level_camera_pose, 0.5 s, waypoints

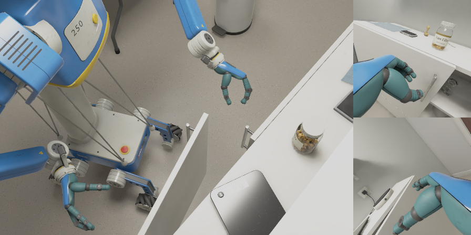R -287 1050 270, 95 5 -32, -32 2 -95, 96, tips 15 -12 123, 21 106 124, 4 106 125. L 141 1096 636, 4 60 -80, -99 -5 -9, 34, tips 15 -22 124, 21 -72 125, 4 -71 125. Base. Camera 1927, -5 88 46, 100 6 0
R428763317595505468468502405096t500500500i500500500m500500500 L535774409504560420401495491034t500500500i500500500m500500500 B500500500

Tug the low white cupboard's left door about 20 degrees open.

L541786396515573434403500477035t500501500i500499500
